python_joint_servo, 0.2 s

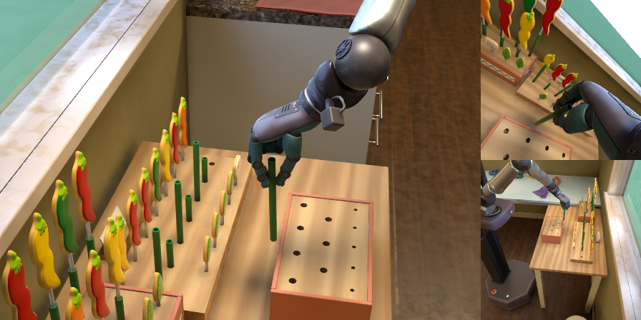R joints -12 49 44 101 85 -47 -75, 489 344 248, 0 -1 -100, 99 13 0, 3, tips 15 37 125, 24 57 126, 6 53 126, -10 41 62, -22 40 56. Torso joints 821. Base. Camera 250 1181 863, 28 -78 -56, -94 -34 2
arm.servo_j([-0.218, 0.853, 0.766, 1.763, 1.486, -0.823, -1.314])
arm.gripper.move(0.003)
arm.move_thumb(0.015, 0.037, 0.125)
arm.move_index(0.024, 0.057, 0.126)
arm.move_middle(0.006, 0.053, 0.126)
arm.move_ring(-0.010, 0.041, 0.062)
arm.move_little(-0.022, 0.040, 0.056)
torso.move(0.821)
base.move(0.000, 0.000, 0.000)

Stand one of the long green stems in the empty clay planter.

arm.servo_j([-0.323, 0.882, 0.779, 1.741, 1.487, -0.881, -1.273])
arm.gripper.move(0.000)
arm.move_thumb(0.016, 0.042, 0.123)
arm.move_index(0.023, 0.053, 0.125)
arm.move_middle(0.006, 0.052, 0.125)
arm.move_little(-0.021, 0.040, 0.056)
